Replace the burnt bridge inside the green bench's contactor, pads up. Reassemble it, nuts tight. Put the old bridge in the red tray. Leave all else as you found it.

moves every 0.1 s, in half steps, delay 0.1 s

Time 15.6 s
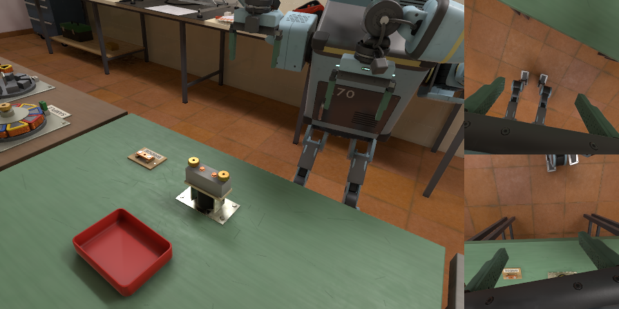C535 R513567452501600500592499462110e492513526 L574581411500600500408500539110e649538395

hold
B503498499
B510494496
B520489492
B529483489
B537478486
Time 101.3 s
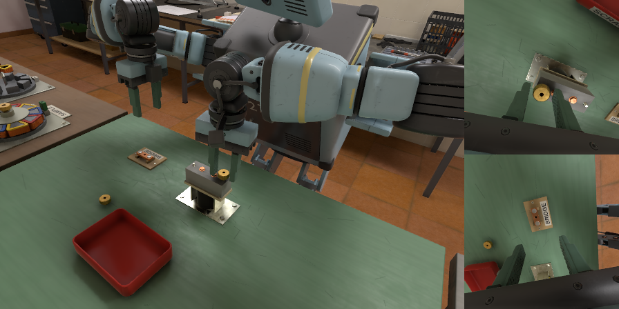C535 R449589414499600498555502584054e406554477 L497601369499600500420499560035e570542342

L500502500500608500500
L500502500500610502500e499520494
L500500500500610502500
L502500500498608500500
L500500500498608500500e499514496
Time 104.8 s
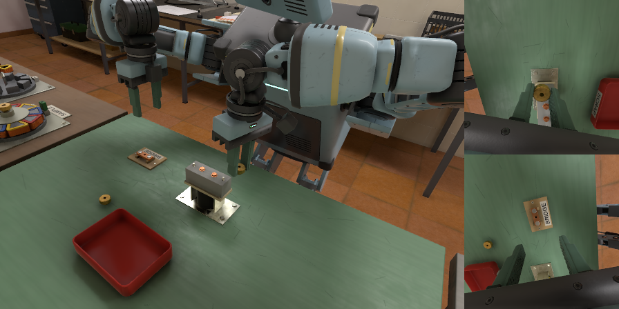C535 R449589414499600498555502584054e406554477 L507595365499600501420499440024e581532344

R512502490 L532510490498536498500
R523506477 L532510488498536500500
R540510461 L532512488500536500500
R554512447 L530516488500536500500e529512492
R565514436 L530518490500538500500
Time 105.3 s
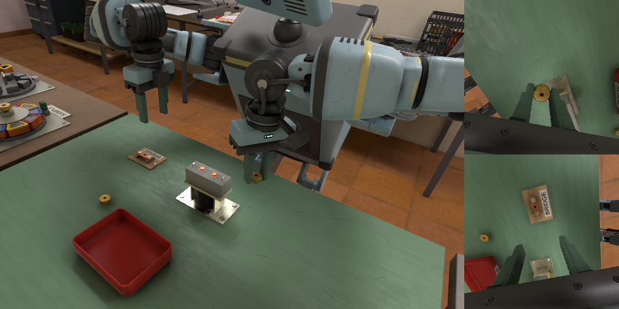C535 R458591406499600498555502584054e409553465 L515599362499600500404499471024e589536340

R570514431e535484408 L528518490500538500500
R575516428 L528520490500536500500
R575514428500500500500 L527520492500536500500
R572516431 L527520492500536500500
R568514435 L528520490500538500500
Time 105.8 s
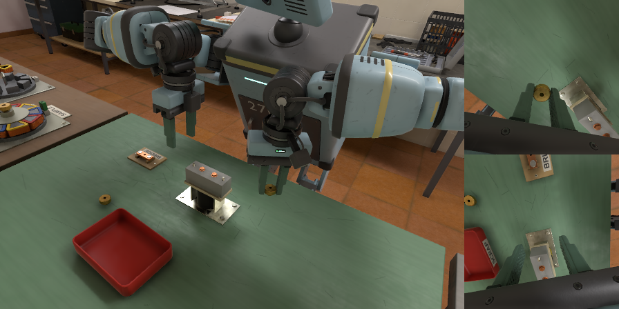C535 R478595386499600499555501584054e421551440 L523604360499600500400499506024e597542338

R556512443e549498438 L526520489500536500500
R547510454e543492453 L525520491500536500500
R533506468e533496466 L525520491500536500500
R521504479 L527520492500538500500
R512504488 L527522492500538500500e528516500
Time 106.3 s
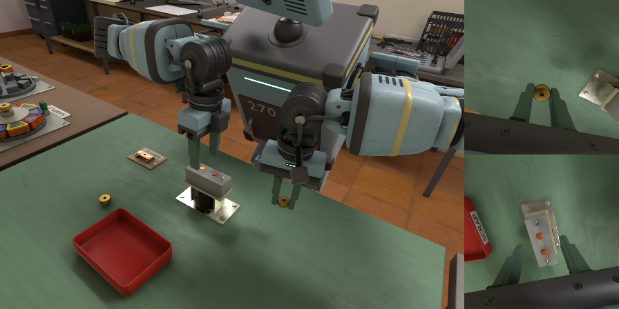C535 R490598375500600499555501584054e431550428 L530610357499600501409499541024e605548337

R507502493 L523526491500534500500e526516500
L519540493500522500500e518518499
L517552492498510500500
L509544495498504500500
L502532498
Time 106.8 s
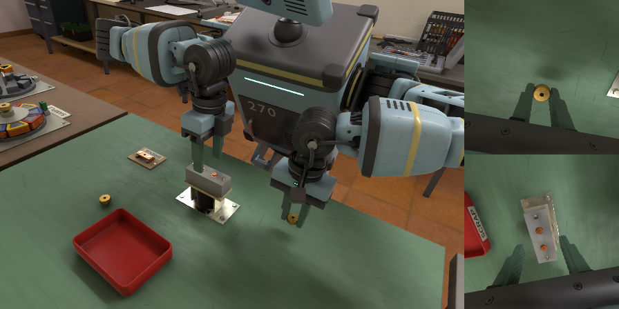C535 R491598374500600498555501584054e432550427 L535621355500600500418500557024e609553336

L500520500
L500512502
hold
hold
hold
R502514498 L500506500
